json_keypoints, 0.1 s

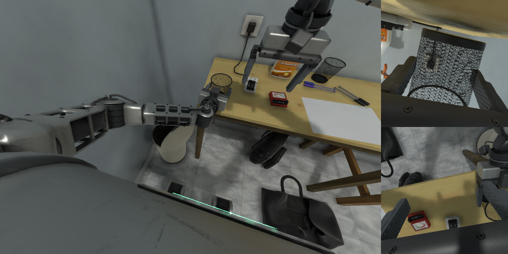R 455 -99 934, 0 0 -100, 0 100 0, 110. L 582 28 783, 98 -13 -15, 13 99 0, 81. Camera 107 20 1162, 52 16 -84, 29 -96 0
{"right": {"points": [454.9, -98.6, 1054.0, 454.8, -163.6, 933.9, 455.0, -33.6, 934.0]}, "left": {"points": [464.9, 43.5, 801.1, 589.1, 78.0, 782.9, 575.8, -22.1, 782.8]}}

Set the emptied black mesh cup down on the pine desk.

{"right": {"points": [454.8, -98.6, 1054.1, 454.7, -163.5, 934.1, 454.9, -33.5, 934.2]}, "left": {"points": [466.1, 42.5, 790.7, 590.1, 70.7, 771.8, 576.7, -20.3, 772.0]}}
